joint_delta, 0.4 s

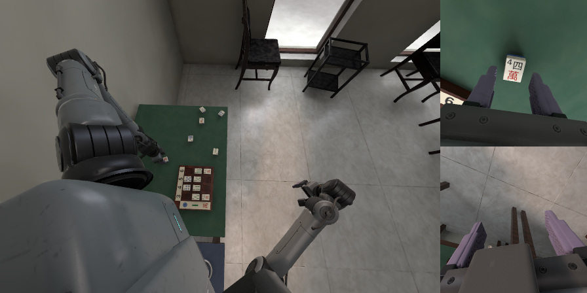R joints 21 -5 -14 84 1 -105 13, 536 -119 218, 0 0 -100, 0 -100 0, 94. L joints -45 83 -47 110 2 -25 75, 14 456 54, 0 0 -100, 16 99 0, 51. Torso joints 621. Base. Head 59 69. Camera 189 48 928, 19 31 -93, 86 -51 0

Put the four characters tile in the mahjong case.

R500500500501500500500500 L505487501488494501493500 B500500500
